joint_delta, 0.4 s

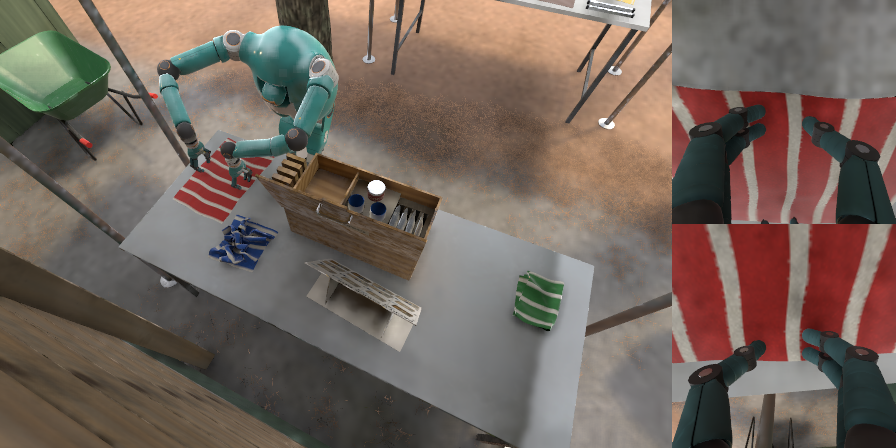R joints 93 61 -87 94 86 -69 54, 523 -222 27, 1 -1 -100, 100 -1 1, 40, tips 0 -29 146, 12 28 147, -12 28 147. L joints 94 32 -78 79 -100 79 67, 523 18 26, 0 -1 -100, 100 -1 0, 40, tips 0 29 145, 12 -28 147, -12 -28 147. Torso joints 425. Base. Camera 1166 930 1382, -42 -26 -87, -48 88 -3

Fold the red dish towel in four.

R490492498491492509499501t500500500i500500500m500500500 L492493495489492490496499t500500500i500500500m500500500 B500500500
